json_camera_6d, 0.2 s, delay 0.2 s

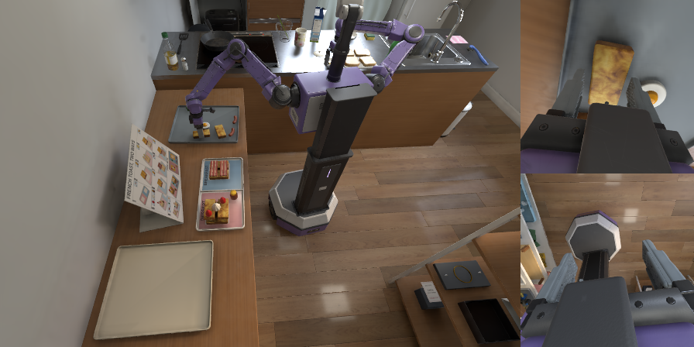R 440 -661 1460, -2 60 80, 97 -19 17, 94. L -346 -245 1430, -2 59 80, -20 -79 58, 61. Base. Camera 1044, 2 -60 -80
{"right": {"position": [0.440, -0.661, 1.460], "rotation": [-0.253, -0.779, 0.573, 0.967, -0.190, 0.168], "gripper": 0.094}, "left": {"position": [-0.346, -0.245, 1.430], "rotation": [-0.981, 0.146, -0.131, -0.196, -0.791, 0.579], "gripper": 0.061}, "base": [0.000, 0.000, 0.000]}

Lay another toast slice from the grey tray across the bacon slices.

{"right": {"position": [0.440, -0.661, 1.460], "rotation": [-0.253, -0.780, 0.573, 0.967, -0.190, 0.168], "gripper": 0.094}, "left": {"position": [-0.346, -0.239, 1.438], "rotation": [-0.981, 0.146, -0.131, -0.196, -0.791, 0.580], "gripper": 0.055}, "base": [0.000, 0.000, 0.000]}
